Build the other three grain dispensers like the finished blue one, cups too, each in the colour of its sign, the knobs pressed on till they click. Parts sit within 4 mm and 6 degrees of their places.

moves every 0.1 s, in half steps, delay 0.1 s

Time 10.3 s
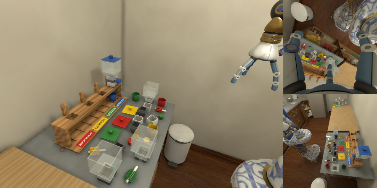C530 R615554387500600500472500404142t500418647i571541647m429541647e657496317

hold
R500494500
R500480500e500482500
R500464500e500464500
R500454500e500456500
R500450500e498458501
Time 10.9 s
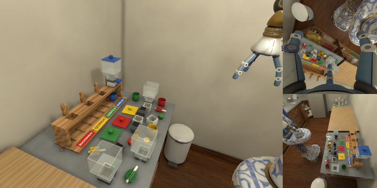C530 R615548387500600500472500404142t500418647i571541647m429541647e657492317

R500454500e500460500
R500462500e500460500
R500472500e500460500
Re500474500
R500498500
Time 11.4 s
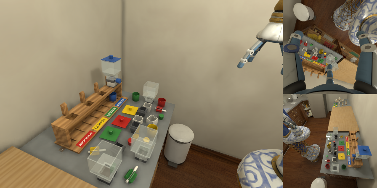C530 R615537387500600500472500404142t500418647i571541647m429541647e657481317

hold
hold
hold
hold
B504499500
B510498499
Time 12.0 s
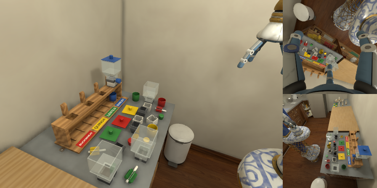C530 R615538387500600500472500404142t500418647i571541647m429541647e657480317

B517497497
B524496496
B530494496
B536493496
B540493495
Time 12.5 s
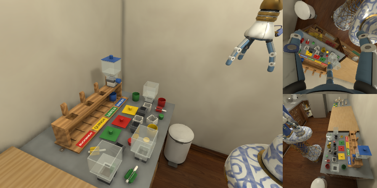C530 R605538393500600500471500404142t500418647i571541647m429541647e647480322

B543492494
B545491494
B546491494
B547491494
B546491494
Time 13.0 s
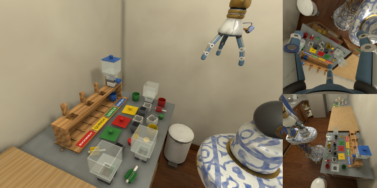C530 R584538406500600500469500405142t500418647i571541647m429541647e626480333

B543492494
B540493494
B536493495
B531494496
B525495497
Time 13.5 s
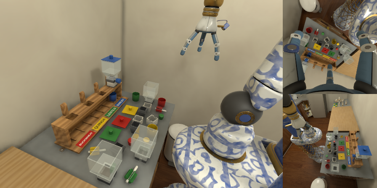C530 R566538418500600500467500406142t500418647i571541647m429541647e605480345

B518497498
B511498498
B505499499
hold
hold
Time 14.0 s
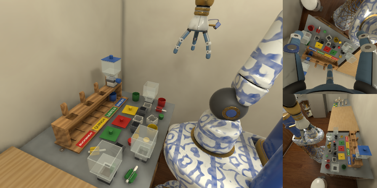C530 R560538422500600500466500406142t500418647i571541647m429541647e597480349

R498512497500502500500t500503500i498499500m502499500
R492526493500504500500t500508500i493496500m507496500
R487544490500510500500t500512500i490494500m510494500
R484560489500518500500t500510500i491495500m509495500
R483566488500528500500t500508500i491495500m509495500
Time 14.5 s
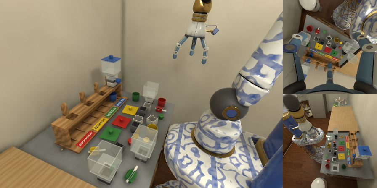C530 R558545420500600500460500408127t500429647i562536647m438536647e597480349

R483562488500532500500t500506500i491495500m509495500
R483556488501534502500t500505500i491495500m509495500
R483554488501536502500t500505500i491495500m509495500
R483552488500534500500t500507500i491495500m509495500
R483552488500534500500t500508500i491494500m509494500
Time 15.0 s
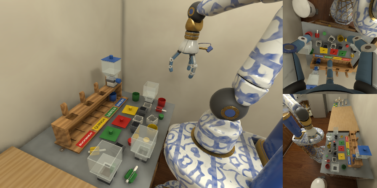C530 R554562417500600500434500425100t500439647i549528647m451528647e594479348

R482552486500534500500t500508500i490494500m510494500
R482552486500534500500t500508500i490494500m510494500
R482552486501536502500t500508500i489494500m511494500
R480552487501536502500t500508500i489494500m511494500
R482550486500534500500t500510499i489494499m511494499
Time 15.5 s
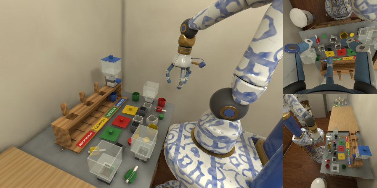C530 R549577413500600500412500452068t500452647i534519647m466519647e587478350

R480550487500534500500t500512499i488493499m512493499
R480552487500534500500t500512500i489494500m511494500
R482552486501534502500t500512500i490494500m510494500
R481552485501534502500t500512500i496497500m504497500
R481550485500534500500t500512500i496497500m504497500
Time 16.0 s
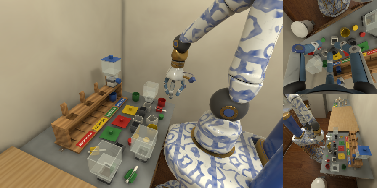C530 R543592409500600500401500483032t500470647i518510647m482510647e577477355

R480550487500534500500t500511500
R480552487500534503500t500506497i488494495m512494495
R482552486500536503500t500501500i499500500m501500500
R481550485500536500500t500503499i496498498m504498498
R481552485500534500500t500512496i488493493m512493493
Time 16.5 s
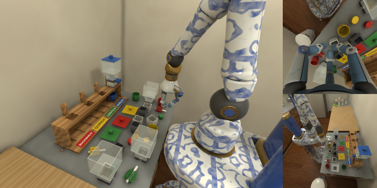C530 R538607406500600500402500518015t500481646i511507645m489507645e562479361

R481554485501534502500t500501501i503502501m497502501
R480556487501532502500t500497502
R479558486500528500500
R481558485498520501500
R483552488500514503500
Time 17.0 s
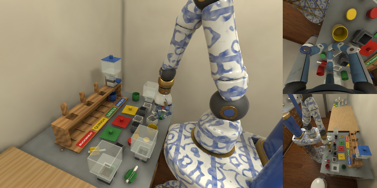C530 R532623402501600500411501546017t500483646i514508646m486508646e545485368

R488538491
R494524495
R498510497
R499502498500500500500
hold
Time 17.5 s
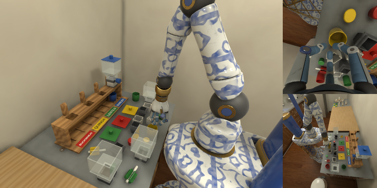C530 R530631400500600500413500550018t500483646i514509646m486508646e539491376

hold
hold
hold
R501508502
R504520502500502503500
R501528502
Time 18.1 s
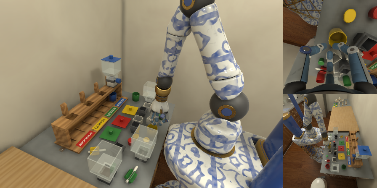C530 R530631400500600500413500550018t500483646i514509646m486508646e538491376

R501530502500500500500t500502500i498499500m502499500
R500522500t500504500i497498500m503498500
R500514500t500504500i496498500m504498500
Rt500504500i496498500m504498500
Rt500504500i496498500m504498500
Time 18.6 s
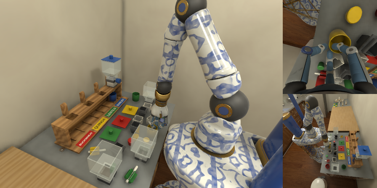C530 R530638400500600500414500550012t500486646i512507646m488507646e538495385

Rt500504500i496497500m504498500
R500500500t500504500i496497500m504497500
Rt500501500i499499500m500499500
R500498500t500505497i492496495m507496495
R500488500t500510494i485492490m514493491
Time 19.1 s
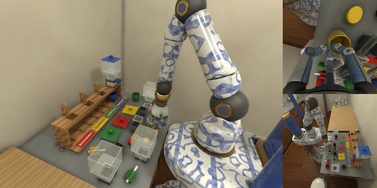C530 R530638400499600500414500550004t500490647i509505648m492504647e538496385

R500476500t500514492i481489486m518491488
R496458498m517493489
R488440497500498500500t500512493
R465432497500496500500
R441434502500494500500i483488487
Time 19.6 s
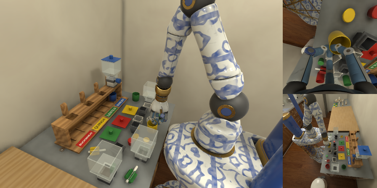C530 R529629400499600500413499550000t500493645i507505646m493503645e540489374

R416450509498494501500
R401468516498494501500e466512476
R395484521498492501500
R392496523498492501500m517495490
R393506525500492503500
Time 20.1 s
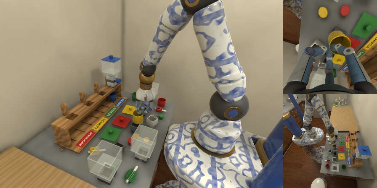C530 R506617403498600499410499545000t500493645i507505646m493502645e534489363

R394514523500492503500
R394520523498492504500
R397526524498492504500
R399534523500492503500
R400540521501494504500
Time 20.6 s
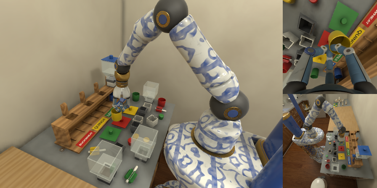C530 R476621409498600497407499538000t500493645i507505646m494503645e518503367

R413540519e451568515
R429538517m517496490
R452530509
R472520506
R487510503500500503500
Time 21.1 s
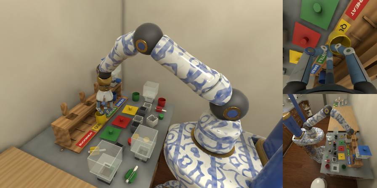C530 R455631414497600497406498535000t500493645i507505646m494503645e505520371

hold
hold
hold
R500500500i483487486m517497490
R500506500498498504500
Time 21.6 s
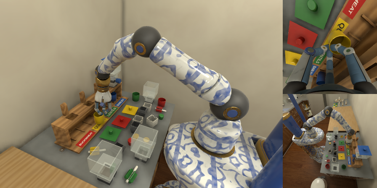C530 R453632414496600497406497535000t500493645i507505646m494503645e505522372

R499510498496498505500
R500508500497500502500
R500510500t500510494m516499491
R499510498
R502510499
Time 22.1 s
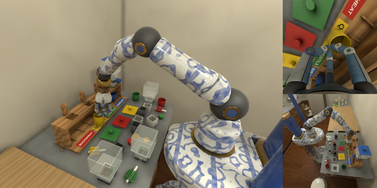C530 R453635414494600495406496534000t500494645i509504646m495503644e505523374

R502508499
hold
hold
R500500500
Rt501509495i480488486m515500492
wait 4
R500498500t500504498i489494494m507499497
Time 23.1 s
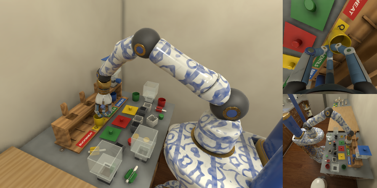C530 R453636414494600495406496534000t500494644i509504646m495503644e505523374

Rt500499500i499500500m501500500
Ri501500500m499501500
Rt500499499i501500499m499501499
Rt500499499i501501499m499501499
R500496500t500498500i502501500m498502500
R502484499t500495501i504503500m495503501
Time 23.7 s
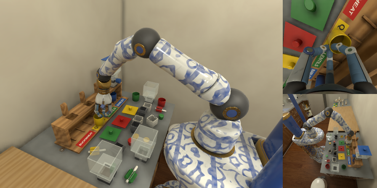C530 R453636414494600495406496534004t500491644i511506646m493504644e505523374

R506472498501500502500t500494501m494503501
R516470488509500505500t500495501m495503501
R526478475516502511500t500497501
R532502466515502519500t500498501m498501501
R530526464512500526500
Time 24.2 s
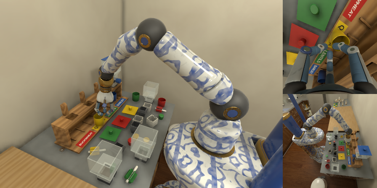C530 R456630411489599501407489535016t500485646i515509646m487508646e509514369

R522540473512500529500
R511544481510500530500
R501538492510500525500
R491526502507500522500
R478514507506500521500
